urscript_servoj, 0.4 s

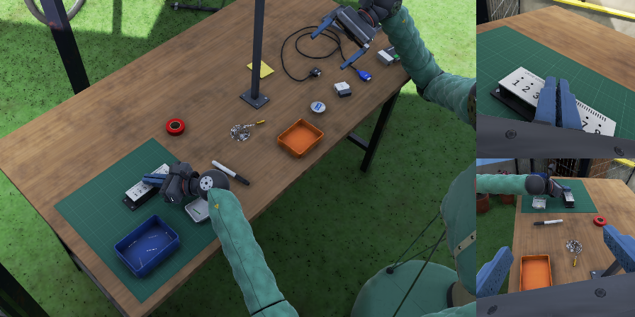R joints -11 48 54 141 -83 77 -27, 474 -465 1055, 74 55 -39, 67 -68 31, 110. L joints 58 11 -67 86 -2 -55 -118, 972 -176 816, 91 -28 -30, -29 -96 0, 3. Torso joints 527. Camera 711 570 1906, 1 -61 -80, -100 -3 1
servoj([-0.1997, 0.8452, 0.9349, 2.4658, -1.4410, 1.3442, -0.4769]) # right
rq_move(0) # right
servoj([1.0141, 0.1990, -1.1640, 1.4933, -0.0429, -0.9515, -2.0606]) # left
rq_move(248) # left
set_torso([0.527])

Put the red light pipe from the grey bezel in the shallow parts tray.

servoj([1.0226, 0.2001, -1.1614, 1.5014, -0.0370, -0.9603, -2.0647]) # left
rq_move(247) # left
